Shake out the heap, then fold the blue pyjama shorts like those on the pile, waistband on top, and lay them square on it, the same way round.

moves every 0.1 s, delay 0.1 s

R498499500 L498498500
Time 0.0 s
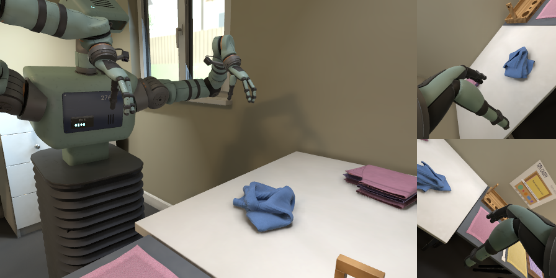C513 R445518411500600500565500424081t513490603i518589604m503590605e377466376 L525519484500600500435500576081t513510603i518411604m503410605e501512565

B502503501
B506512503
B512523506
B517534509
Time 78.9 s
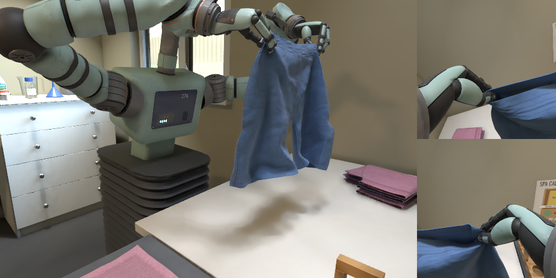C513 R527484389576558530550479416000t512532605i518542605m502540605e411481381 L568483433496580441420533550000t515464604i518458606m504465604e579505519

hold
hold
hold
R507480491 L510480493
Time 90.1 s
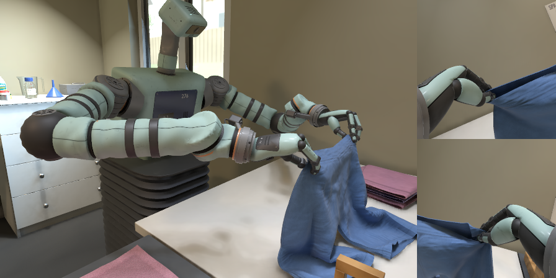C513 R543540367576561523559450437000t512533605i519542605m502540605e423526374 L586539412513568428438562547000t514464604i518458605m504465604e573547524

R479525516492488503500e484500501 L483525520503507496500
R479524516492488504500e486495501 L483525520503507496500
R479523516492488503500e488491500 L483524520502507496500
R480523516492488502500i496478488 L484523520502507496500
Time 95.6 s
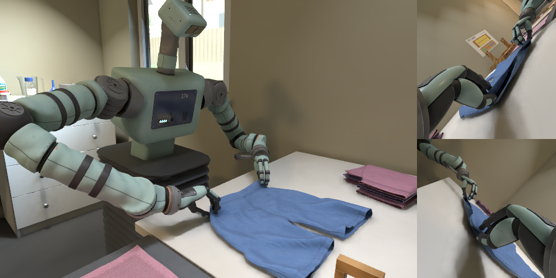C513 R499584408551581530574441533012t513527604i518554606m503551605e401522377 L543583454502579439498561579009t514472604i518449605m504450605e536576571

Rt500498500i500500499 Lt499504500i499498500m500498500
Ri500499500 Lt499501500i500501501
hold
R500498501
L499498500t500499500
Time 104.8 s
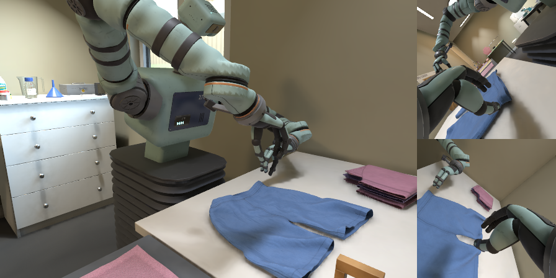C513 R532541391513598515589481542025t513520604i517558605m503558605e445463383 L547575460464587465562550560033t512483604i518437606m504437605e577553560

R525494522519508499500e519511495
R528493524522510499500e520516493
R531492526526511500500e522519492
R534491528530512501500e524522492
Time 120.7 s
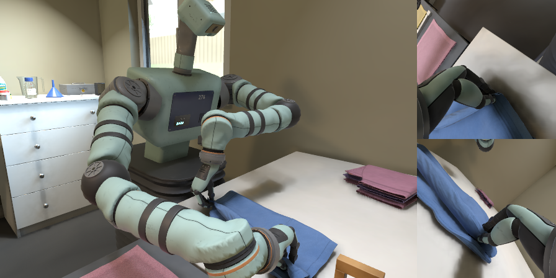C513 R533583359536588531566453558000t511531605i518542605m504542606e447549375 L498581416531590530564457564000t512469605i518458605m506459605e558528462

R498498500502504497500t502491499i500514500m499514499 L498498500503500496500t501509500i500486501m498486501
R498498501502504497500t502488500i499516500m499514500 L499498500503500497500t501512501i500484500m499485501
R498497501502504497500t501486500i499515499m500511500e498510505 L499498500503500497500t501513502i498485500m499489501
R498498501502504497500t500494500i499507500m500505500 L499498500503500497500t500506501i499494500m499495500
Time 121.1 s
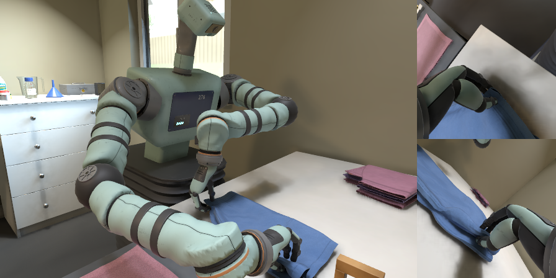C513 R533582359541586531568448552018t513524604i518555605m503556605e444552375 L498581415535587535562451561019t513476604i519445606m504444605e555526460

R498498501502504497500i500501500m500501500 L499499500503500497500t500501500i499499500m500499500
R498498500502504498500t500501500 L498499500502500497500
R497498499501503499500 L497498499501500498500
R495498498500502499500 L497498498501500499500
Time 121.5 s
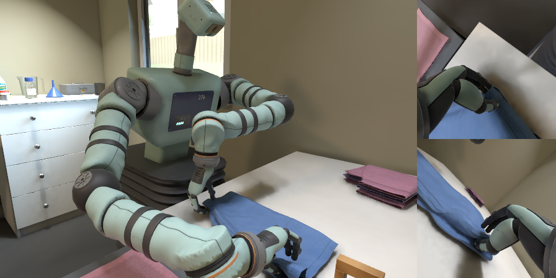C513 R532582358546583531569444547025t513521604i518558605m503558605e441555377 L497581415539584538560445559025t513479605i518442605m504442605e552524457

R495498498500502500500 L497498498
R495498497500502500500 L496499498
R494498497500502500500 L496499498500500499500
R493498497500503501500 L496498497
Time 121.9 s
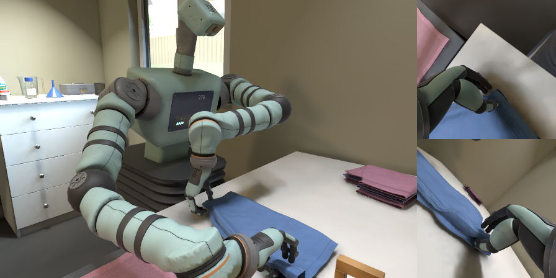C513 R530582356547583530570444544024t513521604i518558605m503558605e439555377 L496581413540583539559444558024t513479605i518442605m504442605e549524456

R493498496499503501500 L495498497
R493498496499503500500 L495499497500500500500
R494498497500503500500 L495499497
R494498497500503500500 L496498497500500499500e491496496
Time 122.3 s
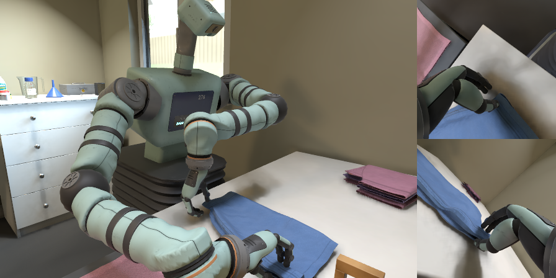C513 R527582354548583527572445541024t513521604i518558605m503558605e436555377 L494581411540583539559444558024t513479605i518442605m504442605e546523455

R494498497500503500500 L496498497501500499500e490493496
R493497497499503501500 L495498497e491494496
R493496497499504502500 L495497496498499501500e496494498
R494493498498504503500 L496494496496498503500e501493500
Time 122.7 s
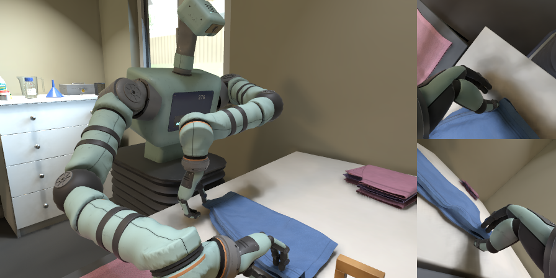C513 R524582352548584524575446538024t513521604i518558605m503558605e432555377 L492581409541582540558443558024t513479605i518442605m504442605e542521453

R494485499497504505500 L497487497495498505500e506488501
R494478500497505507500 L497481498493497506500
R493475502498506507500 L498477499493495506500
R493474503498507507500 L500476499493494506500
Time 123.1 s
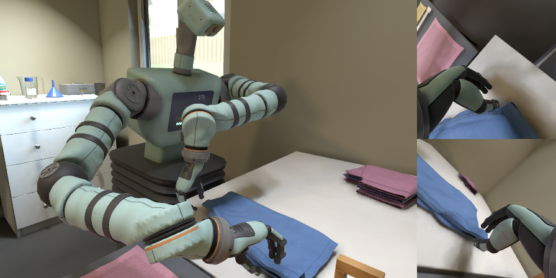C513 R521575351542589518582454534024t513521604i518558605m503558605e426551375 L490575407533588534559452565024t513479605i518442605m504442605e545516454

R493476503498508507500 L502478501493493505500
R493476504499510507500 L504479504494492504500
R492477506500512507500 L507479506494491504500
R492477507500512506500 L508479507494491503500
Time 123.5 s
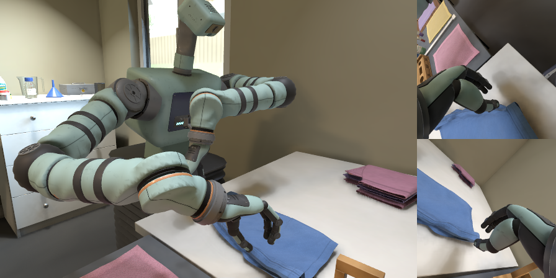C513 R518565351534593510591464522024t513521604i518558605m503558605e419541373 L491566407523593528554464576024t513479605i518442605m504442605e551510456

R492477507500511506500 L510480509494491503500
R491478507499510506500 L512480510495491503500
R491479508500510506500 L514480512495491503500
R491479509500510506500 L515481513495492503500
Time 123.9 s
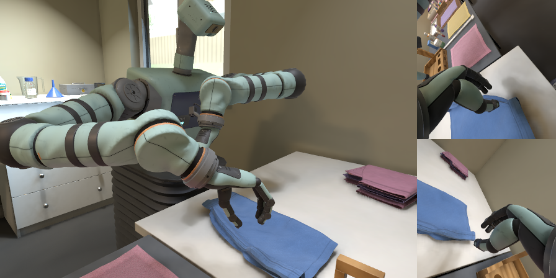C513 R513556354526596504596473506024t513521604i518558605m503558605e412529372 L495558411515596522544474586024t513479605i518442605m504442605e560504461

R492480509500510506500 L515482514495492502500
R492480509500509506500 L516482514495493502500
R491481509500509505500 L516482514496493502500
R492482509499508505500 L516483514497493502500
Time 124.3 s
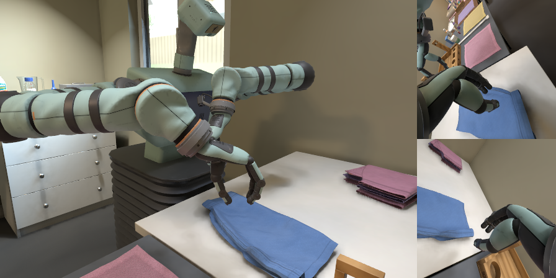C513 R509548357518598501598482492024t513521604i518558605m503558605e408517372 L502550416508598515535483592024t513479605i518442605m504442605e569499469

R493483509499507505500 L516485514497494502500
R493484509500507504500 L516486514496495502500
R493485509500507504500 L515487514497495502500
R494487508500506503500 L513488513498495501500
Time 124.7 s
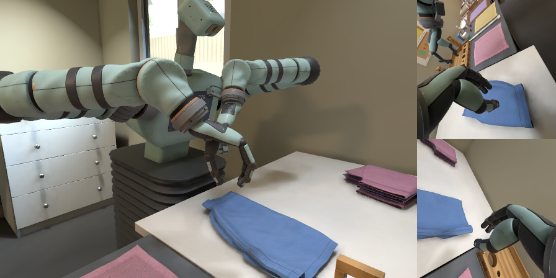C513 R506542361511599498597489480024t513521604i518558605m503558605e406509373 L509544422504599510526489596024t513479605i518442605m504442605e577495478

R496492505500503502500 L508492508
hold
L500499501500500500500
L499499501
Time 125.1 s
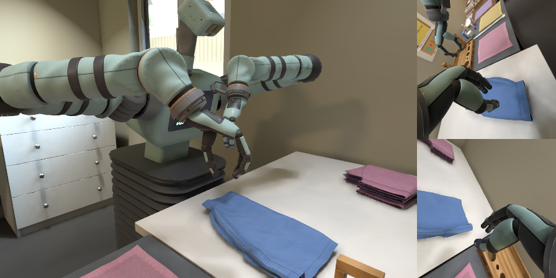C513 R505539362509600498597491476024t513521604i518558605m503558605e405505374 L512542424503600509523491597024t513479605i518442605m504442605e580493482

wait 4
R500498501
hold
hold
L500501502498498500500t500502500i500498500m500498500
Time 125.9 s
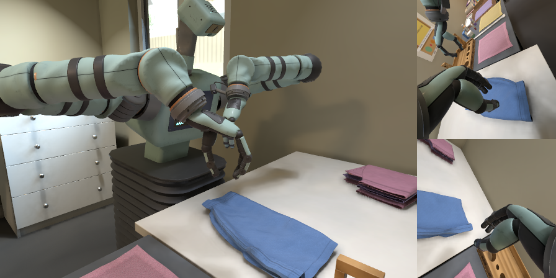C513 R505539362509600498597491476024t513521604i518558605m503558605e405506374 L512542424503600509523491597024t513479605i518442605m504442605e580493482

L499503503497495500500t500508500i500492500m500493500
L499504503496493500500t500511500i500490500m500490500
L499505504496493500500
L499506504495492500500
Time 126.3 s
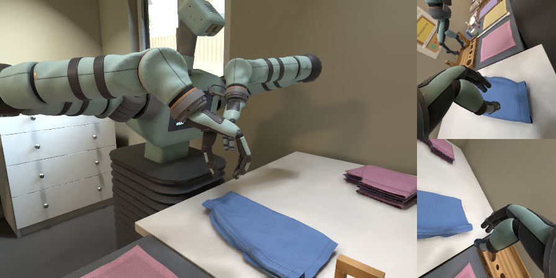C513 R505539362509600498597491476024t513521604i518558605m503558605e405506374 L512543424502600505517495598036t513485605i518436606m504436606e579493482

L498508504495491500500i500498500
L497510504495491500500
L498511504494491500500
L498513504494490500500
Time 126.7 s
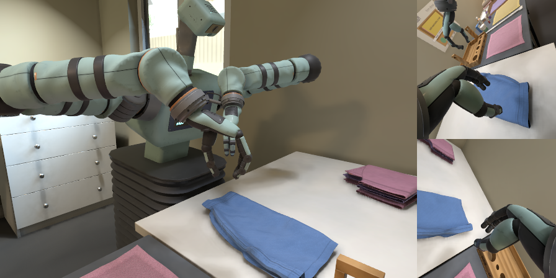C513 R505539362509600498597491476024t513521604i518558605m503558605e405506374 L511548425502600498504502600046t513490605i518432605m504432606e578493481

L498515504494489499500
L498516504494489499500
L497516504494489500500
L497517504494489500500
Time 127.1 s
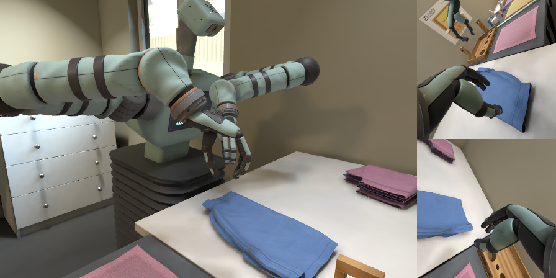C513 R505539362509600498597491476024t513521604i518558605m503558605e405506374 L510555426504599489487511599046t513490605i518432605m504432606e575495476

L498518505494490500500
L498518505494490500500
L497517504494490499500
L497518503494491498500
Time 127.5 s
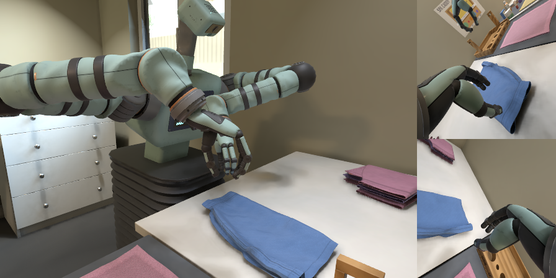C513 R505539362508600498597491476024t513521604i518558605m503558605e405506374 L510563427506598481472520594046t513490605i518432605m504432606e570500469

L497519504494492498500
L498518504495493498500e487520489
L498517503495493498500e493534494
L498516503495494498500e503560505
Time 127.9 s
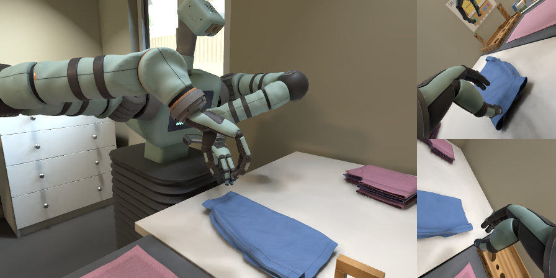C513 R505539362509600498597491476024t513521604i518558605m503558605e405506374 L509572428511596474461529588046t513490605i518431605m504432606e562507463

L498514503496495498500e507571514
L500508503e504546512
Le502516506
hold
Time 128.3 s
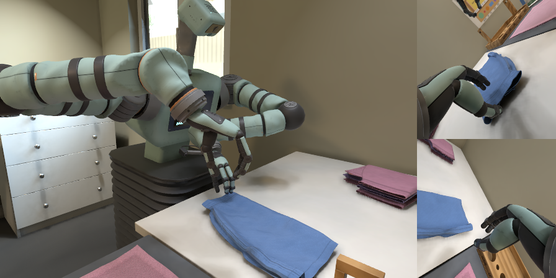C513 R505539362508600498597491476024t513521604i518558605m503558605e405506374 L508578428516594470456534583046t513490605i518431605m504432606e563531466

L499498501
hold
L500502501e501505502
L500505501e501511504
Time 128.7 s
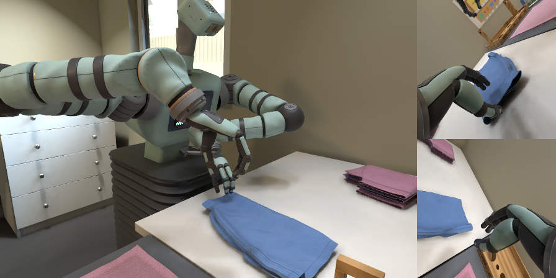C513 R505539362509600498597491476024t513521604i518558605m503558605e405506374 L508578428516594470456534583046t513490605i518431605m504432606e563532466

L500507501500499500500e501513505
L501509500e500512506
L501509499e501509505
L501507497e502506504
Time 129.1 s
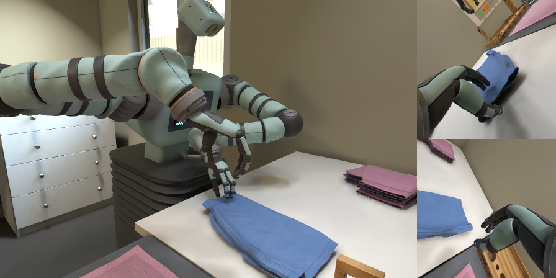C513 R505539362509600498597491476024t513521604i518558605m503558605e405506374 L508582428516594470455534582046t513490605i518431605m504432606e564538468

L503503496e503504504
L504500495e503501503
Le502500502
hold
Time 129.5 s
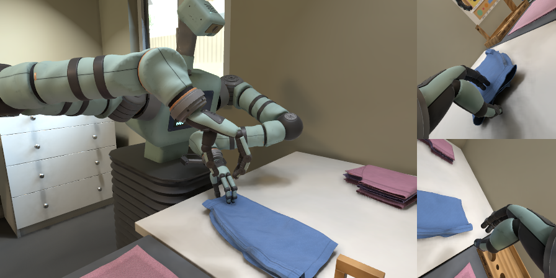C513 R505539362509600498597491476024t513521604i518558605m503558605e405506374 L510584426516594470455534583046t513490605i518431605m504432606e564540470

hold
hold
L501500500t500494500i500505500m500505500e501502501
Le501506503
L501501500i500505500m500505500e501507504
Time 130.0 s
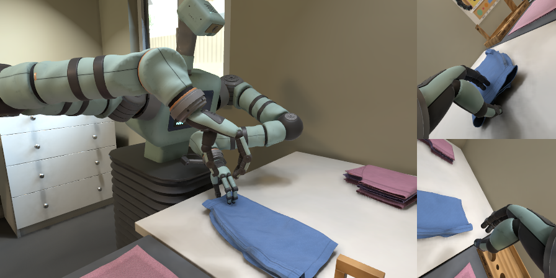C513 R505539362509600498597491476024t513521604i518558605m503558605e405506374 L510584425516594470455534583045t513490605i518432606m504432606e565540471

L501500500t500496500i500506500m500505500e501506505
L501500500t500496500i500506500m500506500e501506505
L501501500500501499500t500496500i500506500m500506500e501506504
L501501500t500496500i500506500m500506500e501506504
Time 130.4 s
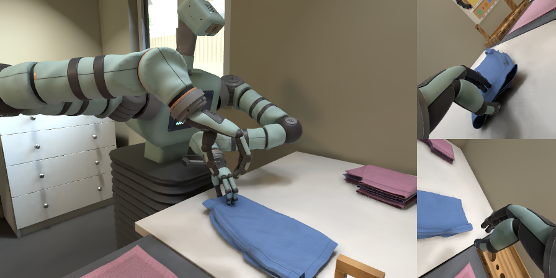C513 R505539362509600498597491476024t513521604i518558605m503558605e405506374 L510585425516594470455534583031t513484605i518440606m504439606e565544473

Lt500496500i500506500m500506500e500506504
L501501500t500496500i500506500m500506500e500506504
L501501500t500496500i500506500m500506500e500506504
L501501500t500496500i500507499m500506499e500506504
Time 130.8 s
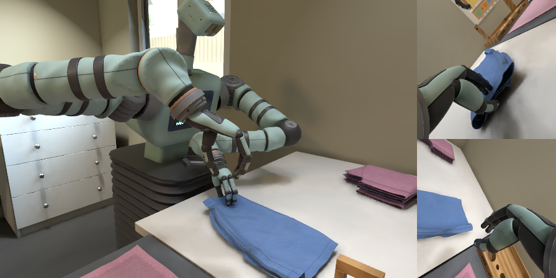C513 R505539362509600498597491476024t513521604i518558605m503558605e405506374 L511585424516594470456534583020t513479604i518446606m504446606e565547475

L501501500t499496500i500507499m500506499e500506504
L501501500t499496500i500506499m500506499
L501501500t499496500i500505500m500505500
L501502500t500496500i500505500m500505500
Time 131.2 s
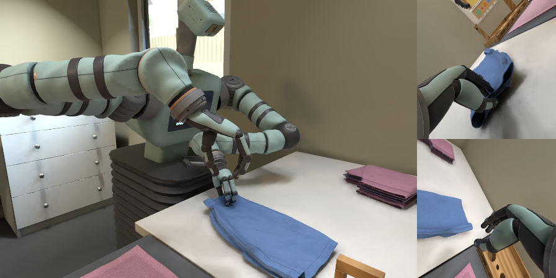C513 R505539362509600498597491476024t513521604i518558605m503558605e405506374 L511585424516594470456534583009t513474604i518453605m504453605e565550476

L501502500t500496500i500506500m500505500
Lt500495500i500507498m500506499
Lt500500499i500507498m500507499
Lt500492498i499507498m500505498
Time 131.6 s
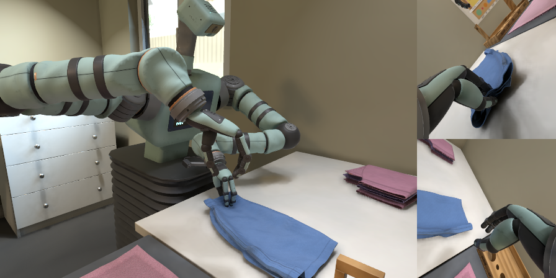C513 R505539362509600498597491476024t513521604i518558605m503558605e406506374 L511585423516594470456534583005t513473605i518456606m504455607e565549476

Lt502480493i498514494m501508495
Lt503470487i497520490m501511493
Lt504468486i497522489m501512493
hold
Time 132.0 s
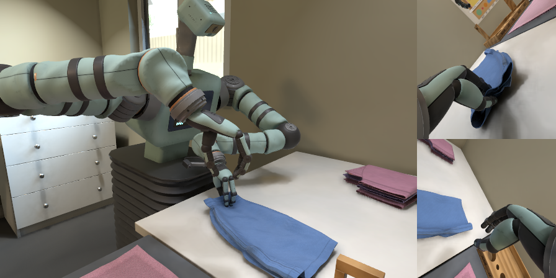C513 R505539362509600498597491476024t513521604i518558605m503558605e406506374 L511585423517594470456534583002t513472605i518457606m504457606e565549476

L500502502500500500500
Lt504469485i497522488m503512493
L500502501
hold
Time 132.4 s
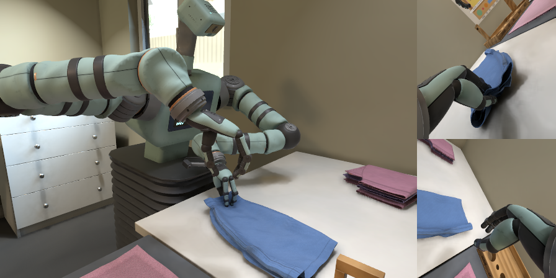C513 R505539362509600498597491476024t513521604i518558605m503558605e405506374 L511586423517594469456535583001t513471605i518457606m502457606e565550476

Li497523488
L500501501
L500495500502500501500m502513493
L501489499504499502500
L503484498504499503500
